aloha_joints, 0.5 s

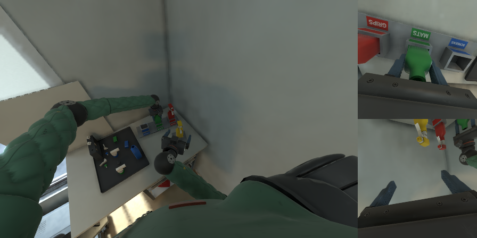R joints -7 13 -44 140 -63 -96 54, 491 -132 348, 78 -52 -36, 56 83 0, 110. L joints 75 11 -109 65 84 -64 67, 867 -43 106, 1 0 -100, -15 99 0, 54. Torso joints 945. Base. Camera 138 -23 901, 63 -19 -75, -29 -96 0
[1.306, 0.198, -1.903, 1.136, 1.470, -1.111, 1.163, 0.49, -0.117, 0.225, -0.762, 2.441, -1.104, -1.674, 0.946, 1.00, 0.945, 0.000, 0.000, 0.000]

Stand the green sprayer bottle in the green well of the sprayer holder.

[1.306, 0.197, -1.902, 1.135, 1.470, -1.111, 1.162, 0.69, -0.116, 0.225, -0.762, 2.441, -1.104, -1.674, 0.945, 1.00, 0.944, 0.000, 0.000, 0.000]
